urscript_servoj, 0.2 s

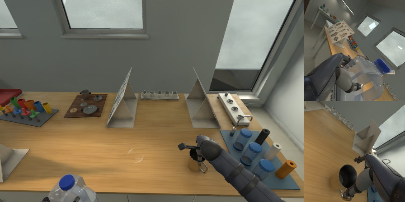R joints 23 32 -38 99 3 -72 51, 573 -233 993, 9 -9 -99, 98 -20 10, 96, tips 15 -13 123, 24 104 125, 7 107 125, -10 40 66, -22 39 60. L joints -42 39 -24 127 101 63 9, 347 292 1072, 95 -25 -18, -25 -97 0, 61, tips 9 -8 124, 20 -84 125, 4 -85 125, -13 -86 121, -28 -86 109. Torso joints 910. Base. Head 0 37. Camera 138 1 1636, 80 0 -60, 0 -100 0
servoj([0.4006, 0.5509, -0.6642, 1.7252, 0.0597, -1.2579, 0.8852]) # right
rq_move(0) # right
set_thumb([0.015, -0.013, 0.123]) # right
set_index([0.024, 0.104, 0.125]) # right
set_middle([0.007, 0.107, 0.125]) # right
set_ring([-0.010, 0.040, 0.066]) # right
set_little([-0.022, 0.039, 0.060]) # right
servoj([-0.7281, 0.6849, -0.4118, 2.2120, 1.7571, 1.0909, 0.1525]) # left
rq_move(93) # left
set_thumb([0.009, -0.008, 0.124]) # left
set_index([0.020, -0.084, 0.125]) # left
set_middle([0.004, -0.085, 0.125]) # left
set_ring([-0.013, -0.086, 0.121]) # left
set_little([-0.028, -0.086, 0.109]) # left
set_torso([0.910])
set_base([0.000, 0.000, 0.0000])
set_head([-0.0011, 0.6474])

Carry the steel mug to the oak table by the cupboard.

servoj([0.3748, 0.5393, -0.6711, 1.6819, 0.0309, -1.2005, 0.9020]) # right
set_index([0.024, 0.106, 0.125]) # right
set_little([-0.021, 0.039, 0.060]) # right
servoj([-0.7339, 0.6866, -0.4104, 2.2218, 1.7613, 1.0916, 0.1530]) # left
rq_move(132) # left
set_thumb([0.021, -0.057, 0.111]) # left
set_index([0.019, -0.057, 0.120]) # left
set_middle([0.005, -0.069, 0.122]) # left
set_ring([-0.012, -0.079, 0.121]) # left
set_little([-0.028, -0.082, 0.110]) # left
set_base([0.000, 0.000, 0.0002])
